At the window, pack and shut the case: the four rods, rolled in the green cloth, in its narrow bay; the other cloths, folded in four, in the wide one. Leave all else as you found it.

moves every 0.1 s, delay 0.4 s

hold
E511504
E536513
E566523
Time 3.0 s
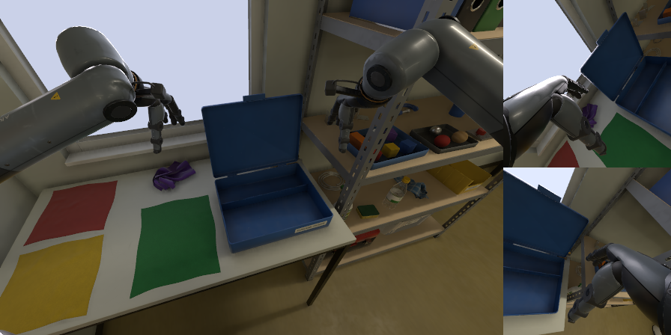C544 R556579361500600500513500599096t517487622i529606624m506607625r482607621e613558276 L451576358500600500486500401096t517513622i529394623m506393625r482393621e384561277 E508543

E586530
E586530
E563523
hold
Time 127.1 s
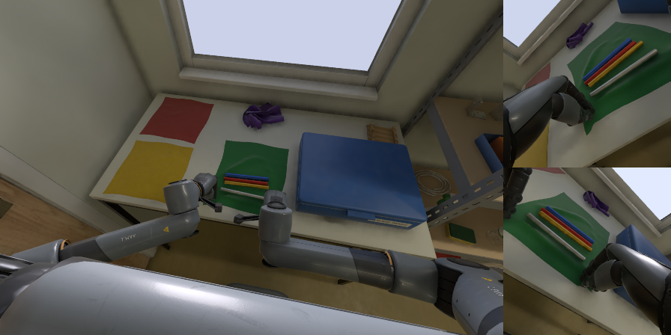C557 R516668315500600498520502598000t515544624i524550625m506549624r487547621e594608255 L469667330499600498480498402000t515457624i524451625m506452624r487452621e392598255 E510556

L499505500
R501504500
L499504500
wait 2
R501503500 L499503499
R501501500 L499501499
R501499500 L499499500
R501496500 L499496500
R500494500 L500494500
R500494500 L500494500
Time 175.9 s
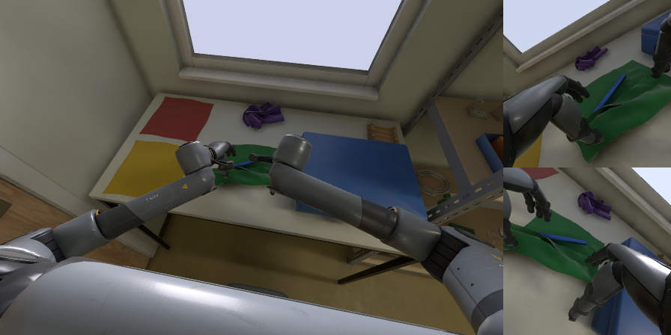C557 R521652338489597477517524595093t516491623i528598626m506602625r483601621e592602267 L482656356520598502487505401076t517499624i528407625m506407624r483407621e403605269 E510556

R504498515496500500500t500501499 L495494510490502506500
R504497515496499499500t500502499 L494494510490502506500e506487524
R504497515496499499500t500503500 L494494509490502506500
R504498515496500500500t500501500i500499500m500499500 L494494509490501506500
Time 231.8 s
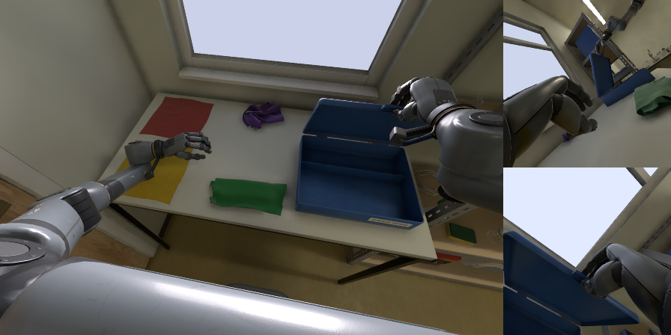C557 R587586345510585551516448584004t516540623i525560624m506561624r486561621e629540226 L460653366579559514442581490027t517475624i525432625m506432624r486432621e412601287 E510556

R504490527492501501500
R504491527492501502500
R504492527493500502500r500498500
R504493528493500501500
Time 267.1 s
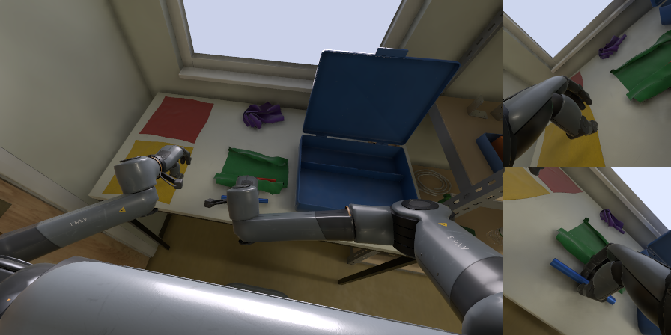C557 R495667327500600498511502599013t517530624i525560625m506560625r486560621e579599279 L446647346503599517482517403034t517478623i526428625m506428625r485428621e381581250 E510556

Rt501511497
hold
hold
hold
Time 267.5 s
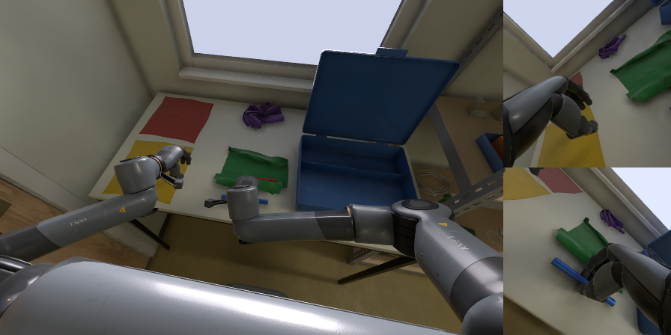C557 R495667327500600498511502599011t517532623i525560624m506559624r486558621e579599279 L446647346503599517482517403034t517478623i526428625m506428625r485428621e381581250 E510556

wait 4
R500496500
R500491500
R500485503
R502481506e505491506
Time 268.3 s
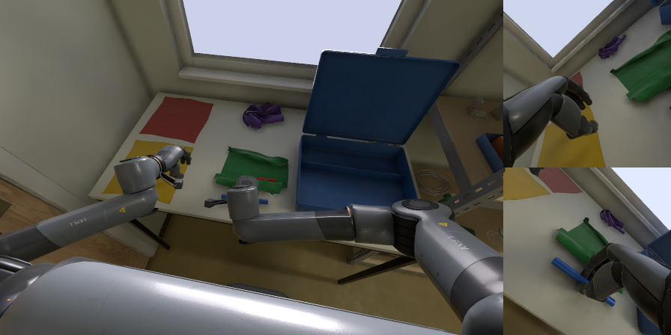C557 R495667327500600498511502599011t517532623i525560625m506559624r486558621e579598279 L446647346503599517482517403034t517478623i526428625m506428625r485428621e381581250 E510556

R504481513e505489508
R507484521500501501500e504490507
R508491526i500494498m500496499e502491506
R508497527e500492506
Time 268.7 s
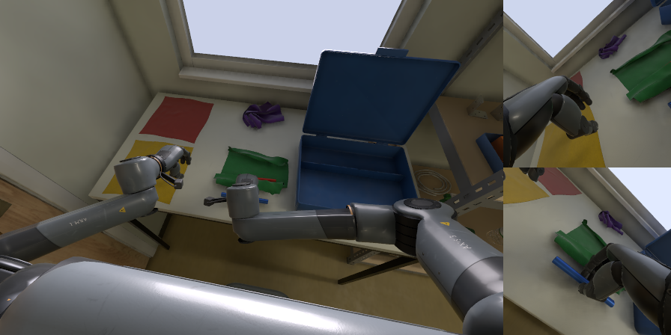C557 R495663327500600498511502599011t517532623i525560625m506559624r487557621e579598279 L446647346503599517482517403034t517478623i526428625m506428625r485428621e381581250 E510556

R507499527t499494503i500502501m500500501r500499501
R505499517t499496503i500500502m500498502r500496501
Rt499498502i500499501m500497501
R500500500t500503500i500496500m500496500
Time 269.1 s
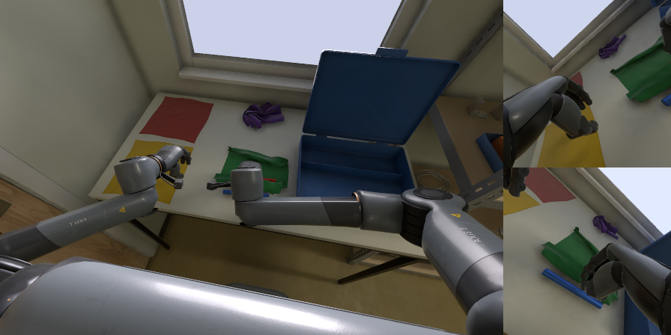C557 R498657335499600498512502599000t518541621i524555623m506557623r487555620e581593282 L446647346503599517482517403034t517478623i526428625m506428625r485428621e381581250 E510556

Rt500505500i500495500m500497500
R500500500m500498500
Rt500502500i500499500
R501501501t501507498i500495498m500497499
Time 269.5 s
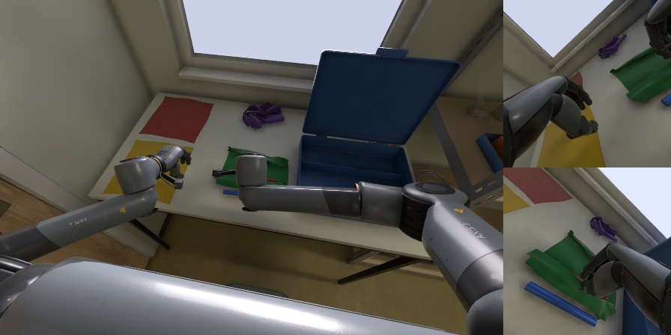C557 R500657342499600498512502599001t517537623i524556625m506555625r487553621e581592284 L446648346503599517482517403034t517478623i526428625m506428625r485428621e381581250 E510556

R501502502t500504499i500497499m500498500
R501502503
R501503504i500497499m500499499
R501503505m500500499
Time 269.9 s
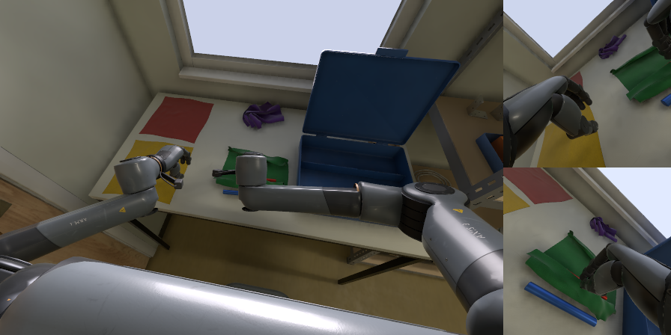C557 R500657343499600498512502599000t517540624i524553625m506552625r487551621e581592284 L446648346503599517482517403034t517478623i526428625m506428625r485428621e381581250 E510556

R501503505t501503499
R502503505
R502503504t501504499m500499500
R501503504
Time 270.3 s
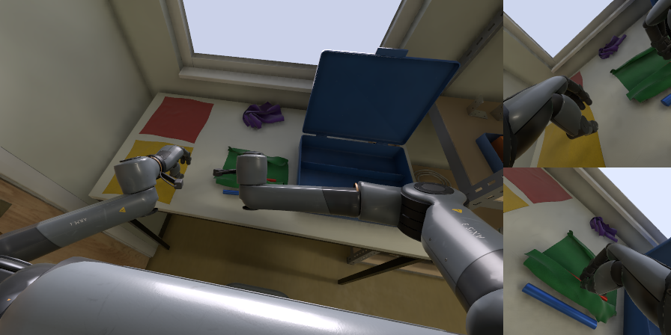C557 R500658344499600498512502599000t516541624i524552625m506551625r487551621e580592284 L446647346503599517482517403034t517478623i526428625m506428625r485428621e381581250 E510556

R501503504
R501503505
R501503505t500503499
R501503504
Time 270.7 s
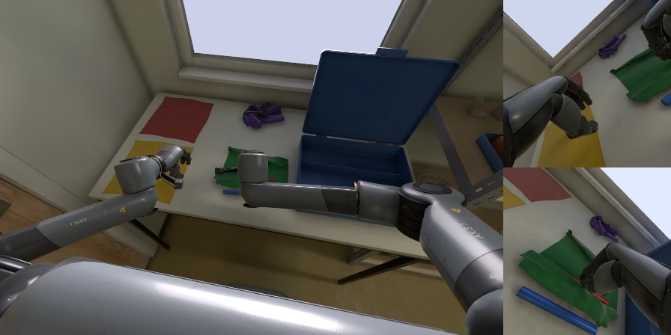C557 R501659346499600498512502599000t517541624i524552625m506551624r487551621e580592284 L446648346503599517482517403034t517478623i526428625m506428625r485428621e381581250 E510556

R502504504
R501504505
R501503505t501503499
R501503505
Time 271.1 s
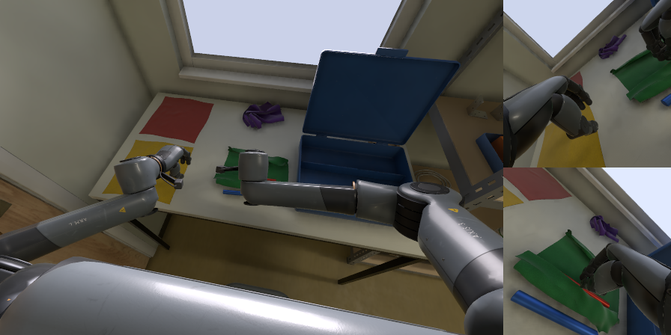C557 R501661348499600498512502599000t517541624i524552625m506551625r487551621e579592284 L446648346503599517482517403034t517478623i526428625m506428625r485428621e381581250 E510556

R502503504
R501503504
R501503505t501504499
R501503505500500499500
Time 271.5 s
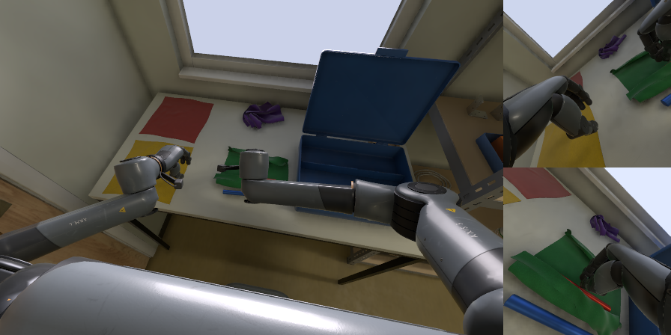C557 R502662350499600498512502599000t516541624i524552625m506551625r487551621e578592284 L446648346503599517482517403034t517478623i526428625m506428625r485428621e381581250 E510556

R501503504
R501503504
R501503504
R502503504
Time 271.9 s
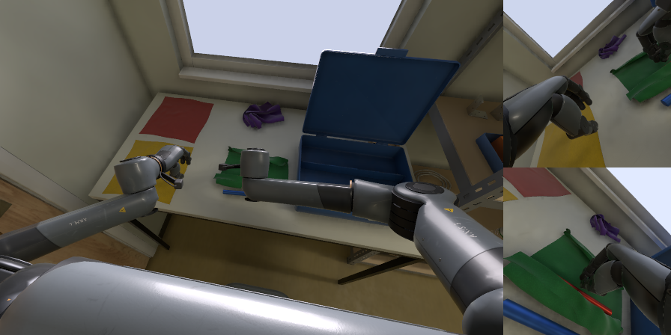C557 R502664352499600498512502599000t517541624i524552625m506551625r487551621e577593285 L446648346503599517482517403034t517478623i526428625m506428625r485428621e381581250 E510556

R502503504
R501502503
R500501502
hold
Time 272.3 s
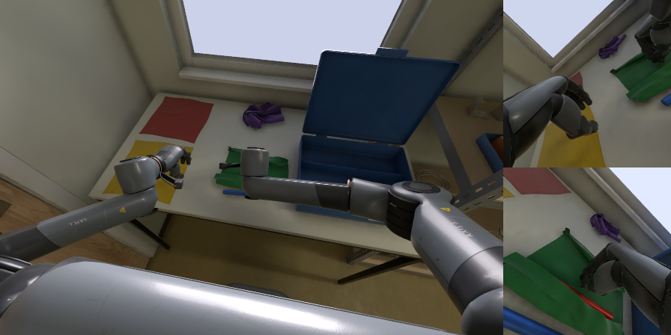C557 R503665354500600498512502599000t517541624i524552625m506551625r487551621e576593285 L446648346503599517482517403034t517478623i526428625m506428625r485428621e381581250 E510556

hold
R501500500
hold
hold
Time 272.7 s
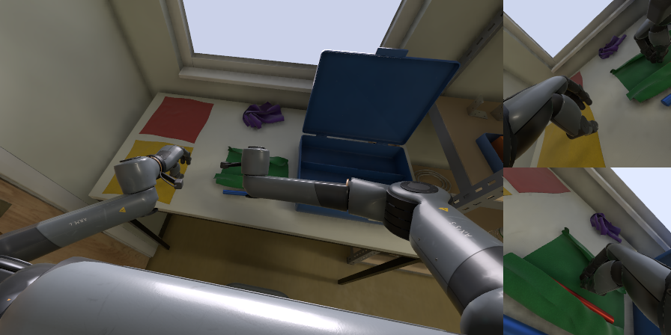C557 R503666355500600498512502599000t517541624i524552625m506551625r487551621e575593285 L446648346503599517482517403034t517478623i526428625m506428625r485428621e381581250 E510556

R500497500t500500499i500500499m500502500r500503500
R500491499t500490500i501510500m500512501r499508500e503495503
R499484496t500480500i502516501m500521500r498520501e506493503
R498480491t500479500i502518500m500518500r498522500e508494502
R495480483501500500500i501515500m500513499r499515499e509497499
R493484474502500500500t500493500m500507500r499507499e509500497
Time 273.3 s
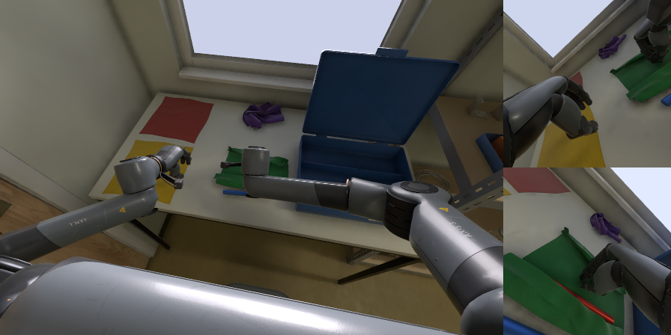C557 R503666355500600498512502599000t517541624i524552625m506551625r487552621e575593285 L446648346503599517482517403034t517478623i526428625m506428625r485428621e381581250 E510556

R491490468m500504500e507503495
R491496466500499500500e504506494
R490500467e502507493
R491502470e500507494
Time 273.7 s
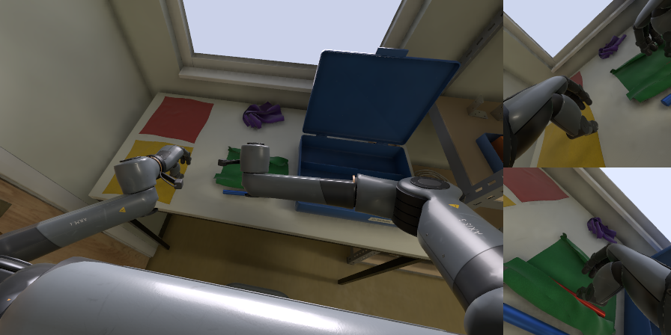C557 R503659353500600498512502599030t517523624i525568625m506570625r485572622e579590286 L446648346503599517482517403034t517478623i526428625m506428625r485428621e381581250 E510556

R493502476
R496501483
R498501490
R499501496
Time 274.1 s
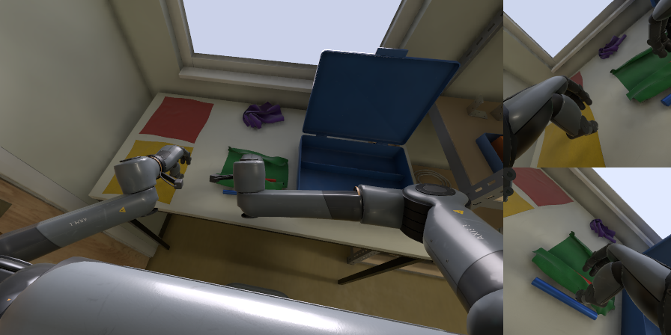C557 R498656338499600500511500599040t517518624i526575625m506575625r485575621e581593283 L446648346503599517482517403034t517478623i526428625m506428625r485428621e381581250 E510556

hold
hold
hold
Rt500499500i500502500m500499499
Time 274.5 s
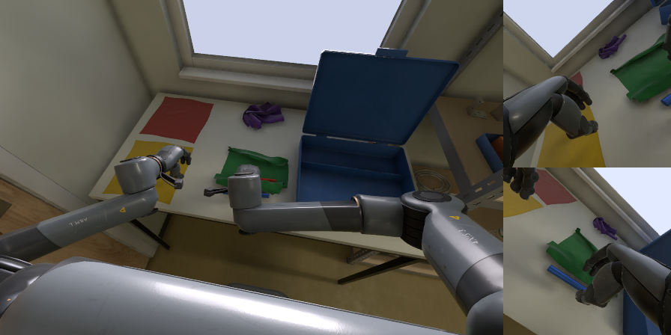C557 R496656330499600500511500599040t517518624i526575625m506575625r485575621e581595281 L446648346503599517482517403034t517478623i526428625m506428625r485428621e381581250 E510556

Rt500492501i501510501m500488493r501493498
Rt500481501i502520501m500475478r502475484
Rt500473499i502526499m500471460r502466464
Rt501476497m500481462r501475456
Ri501511498m500493477r500489466
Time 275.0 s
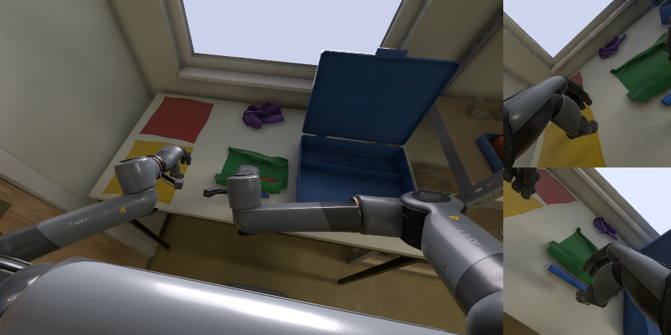C557 R496656330500600500511500599040t517518624i526576625m506574624r485575621e581595281 L446648346503599517482517403034t517478623i526428625m506428625r485428621e381581250 E510556

Rt500494498m500498491r500498480
Rm500500495r500500492
Rm500500495r500500495
Rt500510502i500496501
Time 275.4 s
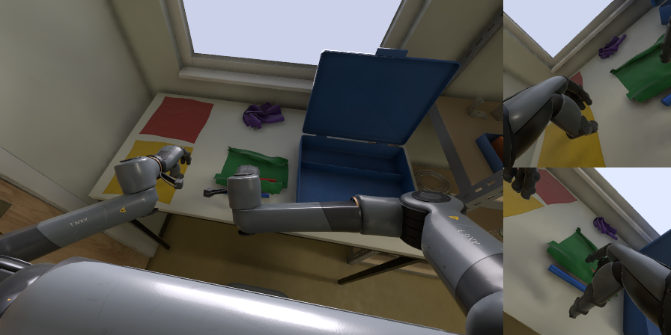C557 R496656330500600500511500599066t517491623i529602625m506544583r487541581e581595281 L446648346503599517482517403034t517478623i526428625m506428625r485428621e381581250 E510556

Rt500516502i499491501
R500501499t500517497i499489500
R500502499t500513494i499493499
R500502499t500511487
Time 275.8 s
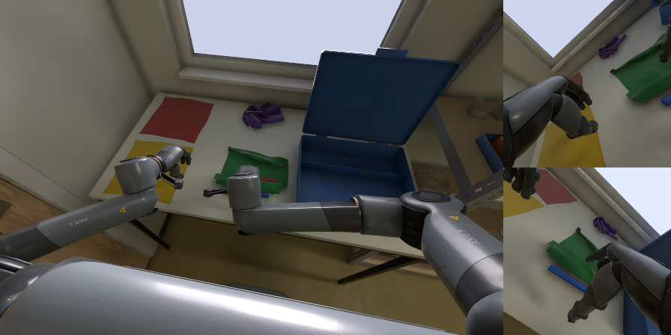C557 R496656330500600500511500599070t517487622i529603624m506544576r487540568e581595281 L446648346503599517482517403034t517478623i526428625m506428625r485428621e381581250 E510556

R500502499t500511487i500495493
R500503499500499500500t500510490i499490486
R500503499t500509495i499489484
R500503499t500502498i499490489
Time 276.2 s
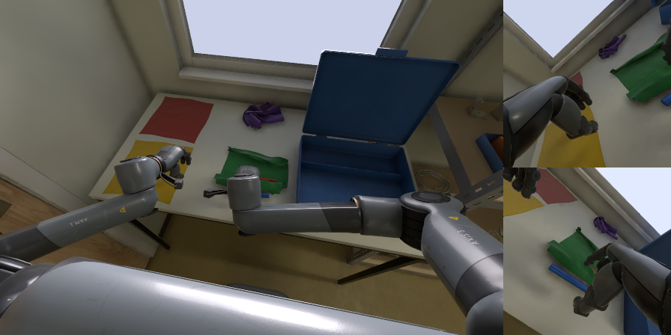C557 R496657329500600500511500599045t517506621i528590626m506544575r487540567e581595281 L446648346503599517482517403034t517478623i526428625m506428625r485428621e381581250 E510556

R500503499t500501500i500501501
R500502499t500504500i500500502m500500499r500500499
R500502499t500503500i500496499m500501500r500500501
R499503499t500502500i500497497r500500501
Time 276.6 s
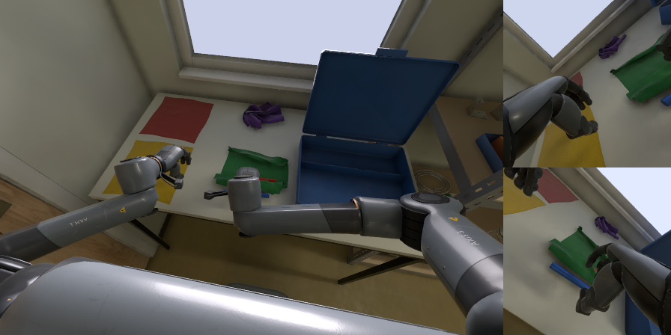C557 R496658329500600500510500600025t517519608i527578611m506544575r487540567e581595281 L446648346503599517482517403034t517478623i526428625m506428625r485428621e381581250 E510556

R499503499500500499500i500498498m500500501r500500501
R500502499i500497499
R500502499t500499500m500499500r500500499
R500502499t500498500i500499500
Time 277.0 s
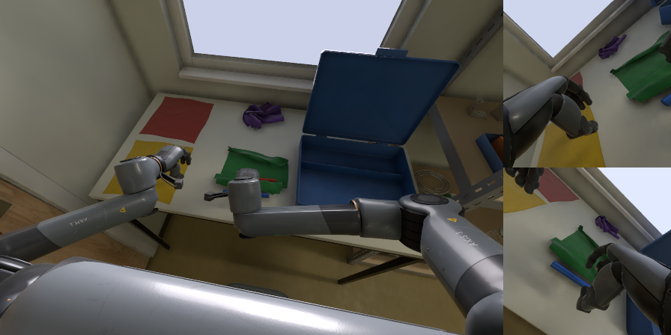C557 R496659328500600500510500600021t517522607i527575610m506544574r487540567e581596280 L446648346503599517482517403034t517478623i526428625m506428625r485428621e381581250 E510556

R500502499t500499500i500499500
Rt501503499i500497499m500500499r500500499
Rt501500500i500499500m500501500r500500501
Rt500501500
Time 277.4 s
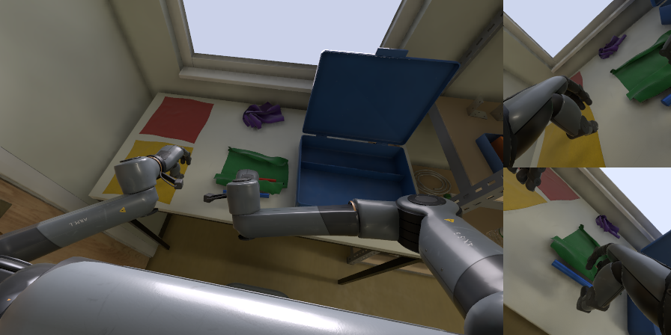C557 R496660328501600500510500600020t517521608i526572609m506544575r487540567e580596280 L446648346503599517482517403034t517478623i526428625m506428625r485428621e381581250 E510556

Rt500499500m500500501r500500501
hold
hold
R501502500
R501504500
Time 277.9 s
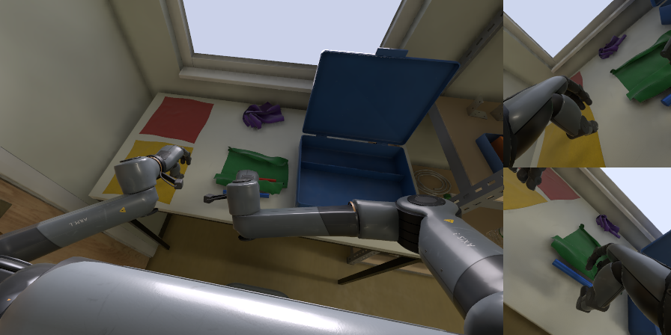C557 R496661328500600500510500600019t518522607i526571609m506544575r487540567e580596280 L446648346503599517482517403034t517478623i526428625m506428625r485428621e381581250 E510556

R502505500
R502506500
R502508500501501500500
R502509500
R502508500500501501500e500500500
R502507500
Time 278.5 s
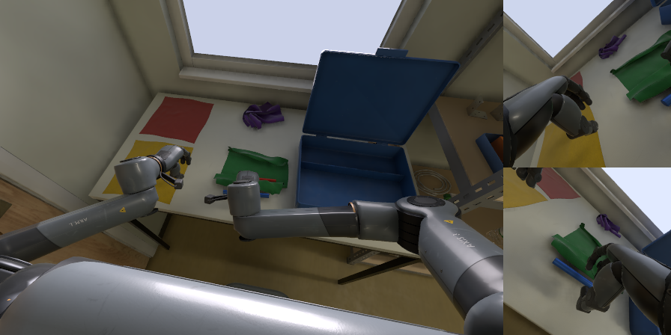C557 R496662328500600500510500600019t518521607i526571609m506544575r487540567e580597280 L446648346503599517482517403034t517478623i526428625m506428625r485428621e381581250 E510556

R502505500
R501503500
R500501500
hold
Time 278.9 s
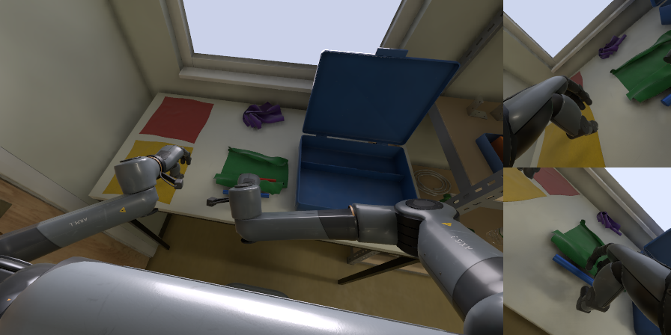C557 R497666328500600500511500599019t518521607i526571609m506544575r487540567e580598279 L446648346503599517482517403034t517478623i526428625m506428625r485428621e381581250 E510556

hold
hold
hold
R500501499
R500502499
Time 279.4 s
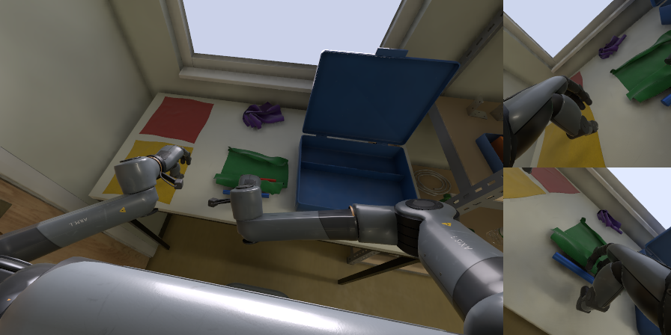C557 R497667328500600500511500599019t518521607i526571609m506544575r487540567e580598279 L446648346503599517482517403034t517478623i526428625m506428625r485428621e381581250 E510556

R500503499
R500503498
R500503498
R500503497
R500500500
hold
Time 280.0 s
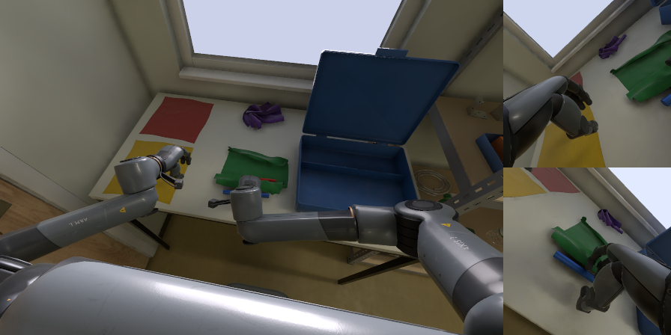C557 R497668328500600500511500599019t518521607i526571609m506544575r487540567e580598279 L446648346503599517482517403034t517478623i526428625m506428625r485428621e381581250 E510556

hold
hold
hold
hold
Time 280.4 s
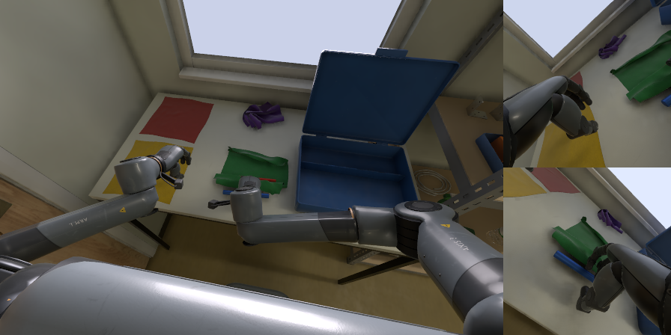C557 R497668327499600501511499599019t518521607i526571608m506544575r487540567e580599278 L446648346503599517482517403034t517478623i526428625m506428625r485428621e381581250 E510556

hold
hold
R500501500
hold
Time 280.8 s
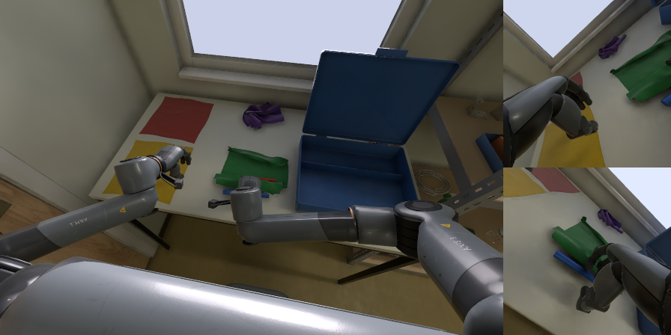C557 R497668328500600500511500599020t518521607i526571609m506544575r487540567e580598278 L446648346503599517482517403034t517478623i526428625m506428625r485428621e381581250 E510556

R500501500
hold
R500501500499501499500
Ri500499501
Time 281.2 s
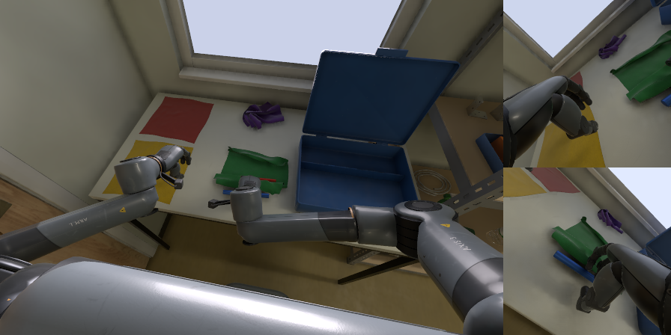C557 R497668328500600500511500599020t518521607i526571609m506544575r487540567e580599278 L446648346503599517482517403034t517478623i526428625m506428625r485428621e381581250 E510556

R500501500500500500500
hold
hold
R500494501t500505500i500500499
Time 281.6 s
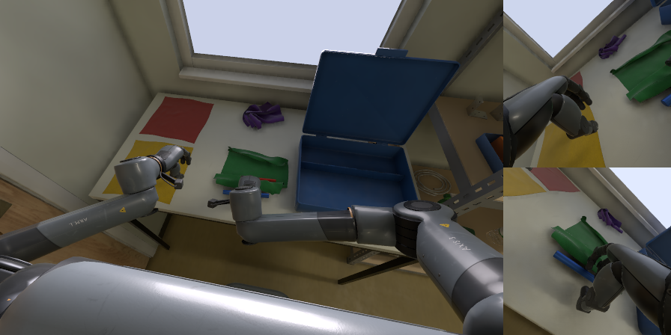C557 R497668328500600500512500599020t518521607i526571609m506544575r487540567e579599278 L446648346503599517482517403034t517478623i526428625m506428625r485428621e381581250 E510556

R500489502t500502500i500497499m500500499r500500499
R502487508
R504487515t500499500i500499500
R506489525t500502500i500498499m500500499r500500499
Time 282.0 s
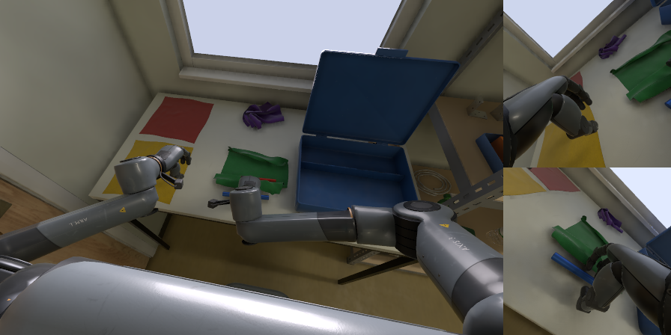C557 R497668328500600500512500599019t518521607i526571610m506544575r487540567e579599278 L446648346503599517482517403034t517478623i526428625m506428625r485428621e381581250 E510556

R507494531i500499500m500500501r500500501e499489510
R507497533t500501500i500498500m500501500r500501500
R506499534t500501500m500500501r500500501
R506502534
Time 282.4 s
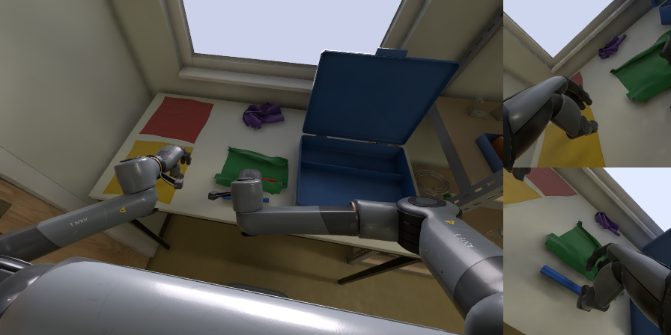C557 R498663332500600500512500599016t518523607i526568609m506544574r487540566e580597280 L446648346503599517482517403034t517478623i526428625m506428625r485428621e381581250 E510556

R506504532t500504499i500497499m500500498r500500498
R506508526t499500500i500500501m500499500r500499500
R505512520i500501500m500500501r500499500e491498504
R502513512t500499501m500500501r500500501
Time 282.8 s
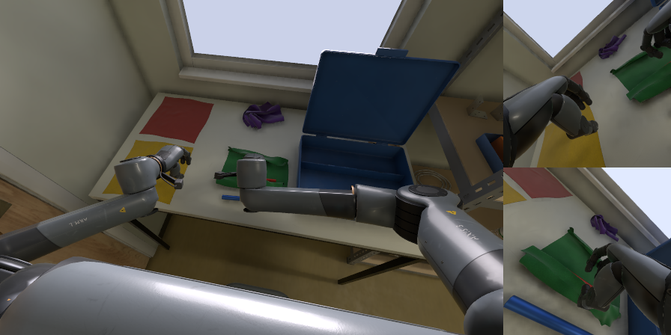C557 R501662345500600500512500599013t518525607i526567609m506544575r487541567e579593283 L446648346503599517482517403034t517478623i526428625m506428625r485428621e381581250 E510556

R501511506i500501500
R500507501
R501502500
R501500500500499500500
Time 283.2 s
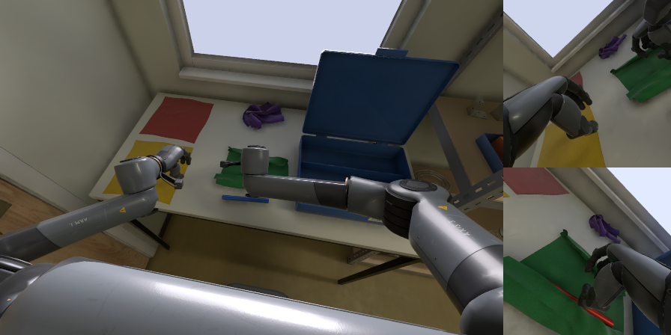C557 R503667357500600500512500599012t517526607i526566609m506544575r487540567e575592286 L446648346503599517482517403034t517478623i526428625m506428625r485428621e381581250 E510556

hold
hold
hold
hold
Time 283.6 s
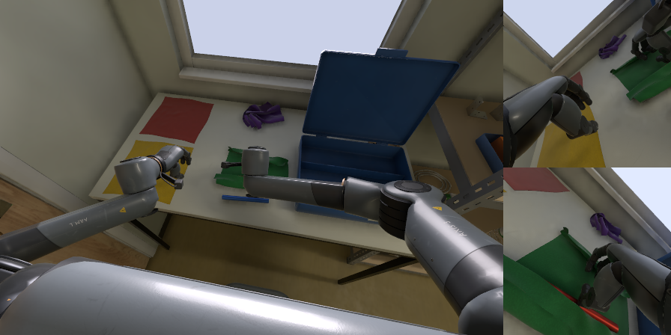C557 R503669358500600500512500599012t517526608i526567609m506544575r487540567e573593286 L446648346503599517482517403034t517478623i526428625m506428625r485428621e381581250 E510556

R500501500
R500503500500501500500
R499504500
R499504500
R500500500
Rt500499500
